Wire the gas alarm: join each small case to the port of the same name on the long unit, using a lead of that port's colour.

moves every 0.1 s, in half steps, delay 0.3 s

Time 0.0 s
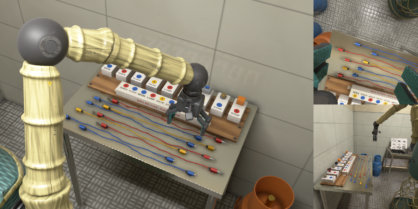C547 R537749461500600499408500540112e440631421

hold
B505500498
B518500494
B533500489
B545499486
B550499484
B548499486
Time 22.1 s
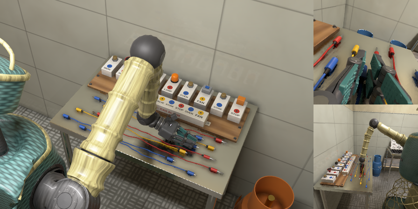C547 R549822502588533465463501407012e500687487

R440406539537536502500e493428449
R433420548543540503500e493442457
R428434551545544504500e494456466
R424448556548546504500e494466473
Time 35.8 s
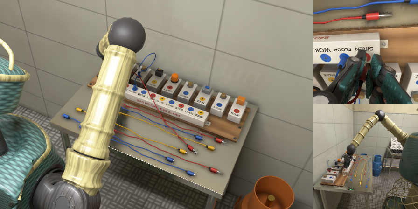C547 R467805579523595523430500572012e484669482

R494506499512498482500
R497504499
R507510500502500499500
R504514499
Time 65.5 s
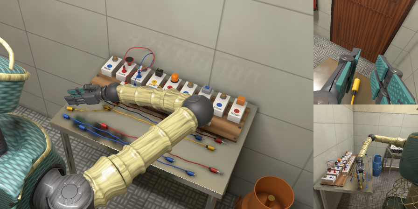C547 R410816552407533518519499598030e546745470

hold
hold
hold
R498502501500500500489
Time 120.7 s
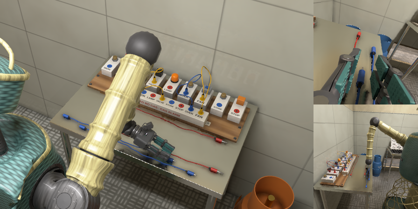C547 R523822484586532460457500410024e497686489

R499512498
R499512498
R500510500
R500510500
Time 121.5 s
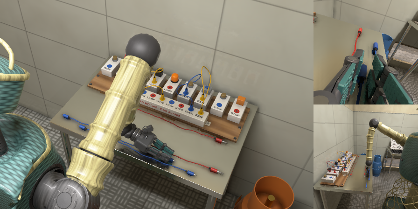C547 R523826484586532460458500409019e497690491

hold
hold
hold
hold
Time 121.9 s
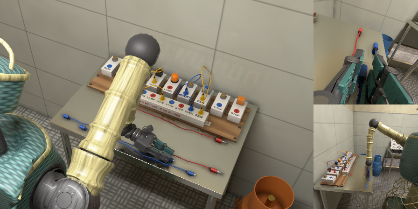C547 R523826484586532460458500409019e496690491

R500500500500500500481
hold
hold
hold
R498494501
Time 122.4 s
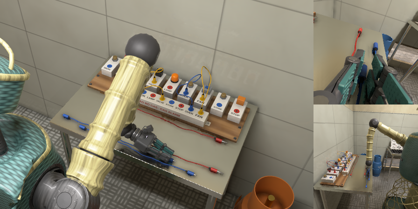C547 R523826484586532460458500409013e496690491

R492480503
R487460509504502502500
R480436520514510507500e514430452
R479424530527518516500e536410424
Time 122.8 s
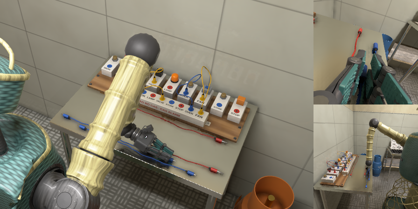C547 R523825484586532460458500409013e496688490

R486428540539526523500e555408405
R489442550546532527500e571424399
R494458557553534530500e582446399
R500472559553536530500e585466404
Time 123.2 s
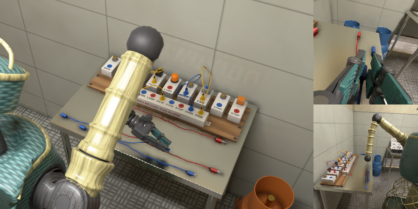C547 R519811491577548458447511416013e502671476

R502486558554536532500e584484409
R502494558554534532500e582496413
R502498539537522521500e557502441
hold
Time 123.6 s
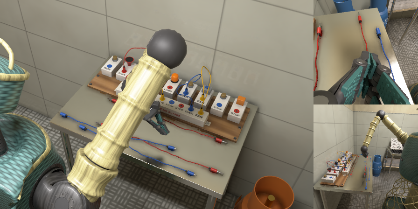C547 R518804503553578465424525440000e519663456

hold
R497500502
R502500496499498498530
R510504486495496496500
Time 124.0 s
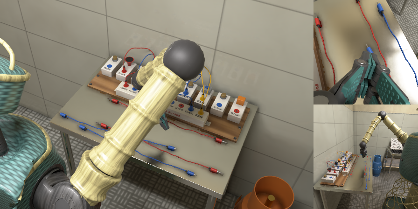C547 R518804508542587474416526452000e526663449

R515506479485488491500
R519508474472478482500
R519512474462468475500e444512568
R516518477454462470500e430522586
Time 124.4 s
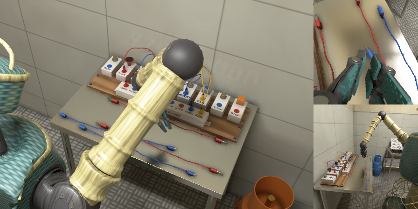C547 R521804505546584471419526447031e524663450

R512524482450460468500e418536601
R507534488450460468500e412550607
R501542494453462468500e410564608
R499548498457464471500e415576601
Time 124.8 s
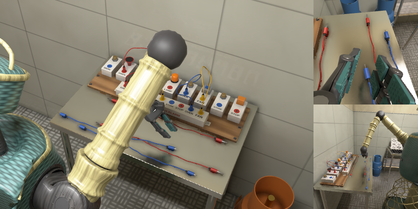C547 R525808500570562464442519421030e510667467

R497548502466472477500e435574580
R497542502482484488500
R500528500494494494500
hold
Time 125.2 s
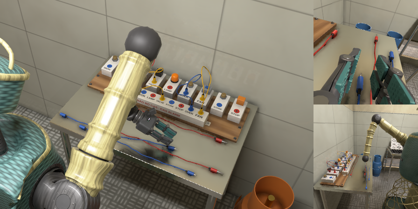C547 R525818500588535469466502406030e494682487

hold
R497500499
hold
hold
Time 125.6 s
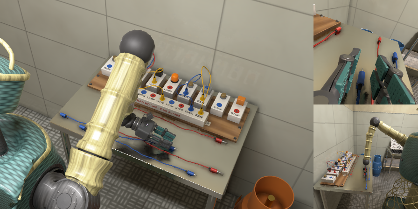C547 R525821500590532470469500405030e492686491

R500500500500500500489
R500502500
R502506499501498502500
R501510497
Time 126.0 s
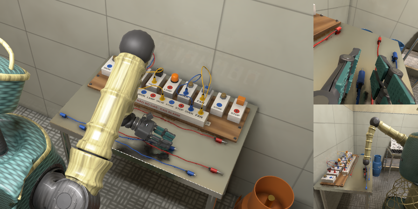C547 R525822500590532470469500405029e492686491

R501512497500498500500
R500512500
R500512500
R500510500
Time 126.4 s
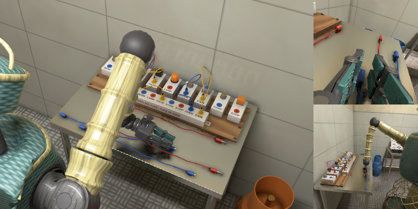C547 R525824499590533472470500405019e492688491

R500510500
R500510500
R500512500
R500500500
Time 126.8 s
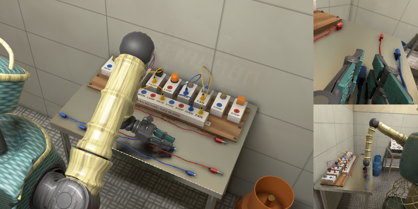C547 R525826500590533472470500405019e492690493

hold
hold
hold
hold
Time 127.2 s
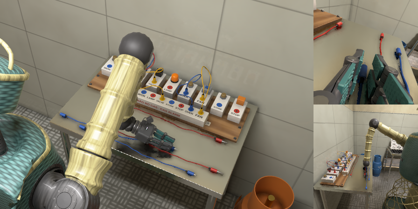C547 R525827500590532472470500405019e491690493

hold
R499500498500500500481
hold
R498500501
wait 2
R496490501
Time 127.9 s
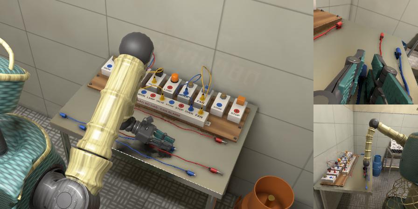C547 R525827499590532472470500405013e491690493

R491476501
R485454507506506506500e508452471
R480432513518514512500e524424446
R480426518530524521500e547410422
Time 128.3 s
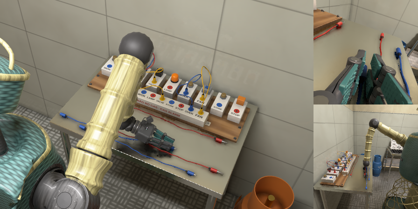C547 R524825500590532472470500405013e490688492

R484432523542532528500e568414406
R491448530550536532500e583432401
R494460535551538534500e589450402
R496474538551538534500e590470408
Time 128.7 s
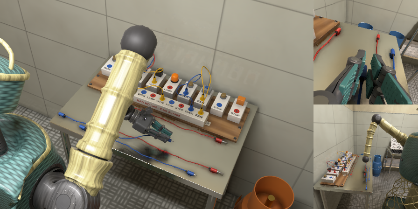C547 R520812503582547467458511410013e499671477

R498484542551538534500e591486412
R501492542552538536500e589498413
R502498544552538536500e587506417
R502502547553540534500e584514419
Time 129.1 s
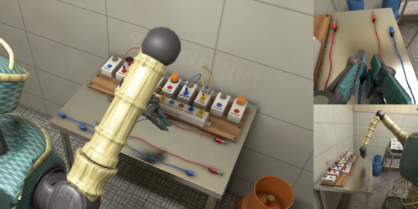C547 R519804510558576471431527433013e517664458

R503504548553540534500e580522422
R505506552551538534500e576528427
R507508555551538534500e570534435
R513512563552538533500e562538448
